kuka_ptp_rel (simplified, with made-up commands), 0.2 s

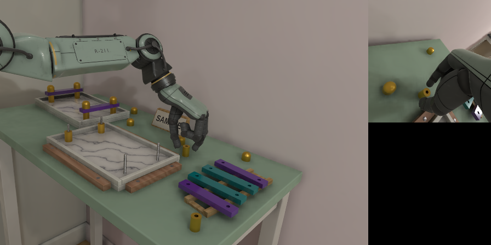R joints 5 28 65 -30 -71 56, 726 -146 899, 0 0 -100, 54 -84 0, 15, tips 20 31 149, 20 80 150, 8 52 89, -14 49 80. Torso joints 776. Camera 153 -648 1228, 70 63 -33, 69 -72 9

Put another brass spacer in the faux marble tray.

PTP_REL {A1 0.00, A2 -0.01, A3 -1.38, A4 -0.26, A5 1.22, A6 0.75}
GRIP(1.8)
SET_thumb({thumb_x 0.0, thumb_y 3.5, thumb_z -0.1})
SET_index({index_x 0.4, index_y -3.4, index_z 0.0})
